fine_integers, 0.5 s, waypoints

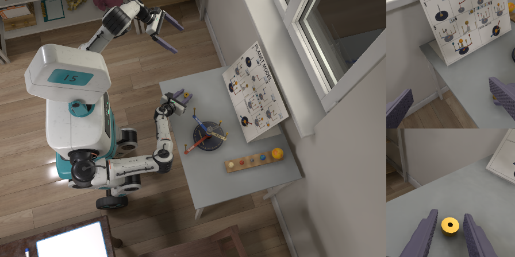R 503 223 23, 57 63 -53, 75 -66 0, 43. L 482 401 266, 69 -27 -68, -33 -94 4, 128. Base. Camera 387 -583 1646, 7 35 -93, 99 -14 3
50263,22288,2331,-22309,-10025,-12421,4329,48176,40149,26629,26958,-4402,11735,12800,0,0,0

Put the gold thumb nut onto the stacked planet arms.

50255,22264,1926,-22315,-10015,-12414,329,48178,40154,26627,26956,-4402,11737,12800,25,1,0
